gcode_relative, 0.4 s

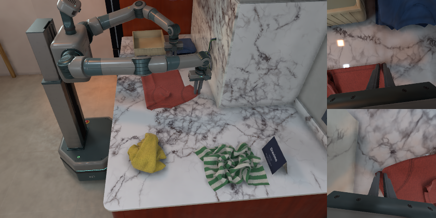R 812 -242 16, -1 15 -99, -100 -8 0, 13. L 697 113 15, 0 0 -100, 100 8 0, 13. Base. Camera 516 -1455 959, 5 75 -66, 100 -7 -1

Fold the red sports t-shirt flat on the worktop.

T1 G91 G1 X-0.7 Y-0.2 Z-0.1 A0.0 B0.2 C0.0 S5.2
T2 G91 G1 X0.0 Y0.6 Z0.0 A0.0 B0.0 C0.0 S6.0
